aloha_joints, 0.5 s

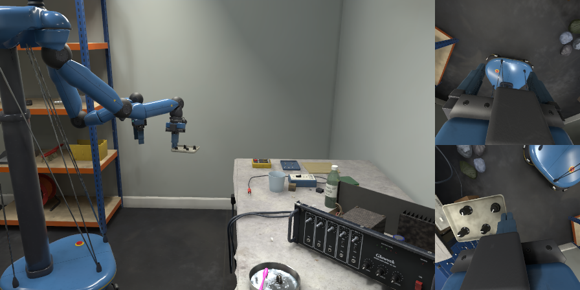R joints -17 41 53 -9 -106 146, 600 -86 852, -16 -20 -97, -77 64 0, 1. L joints -19 9 107 0 -115 19, 452 88 862, 0 0 -100, 0 -100 0, 94. Torso joints 673. Base. Camera 32 -1817 1393, 41 87 -28, 90 -43 0
[-0.332, 0.149, 1.862, 0.001, -2.010, 0.333, 1.00, -0.304, 0.708, 0.925, -0.150, -1.849, 2.543, 0.01, 0.673, 0.000, 0.000, 0.000]

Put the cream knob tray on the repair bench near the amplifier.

[-0.333, 0.149, 1.861, 0.000, -2.010, 0.335, 1.00, -0.303, 0.707, 0.927, -0.150, -1.850, 2.542, 0.00, 0.673, -0.012, -0.134, 0.045]
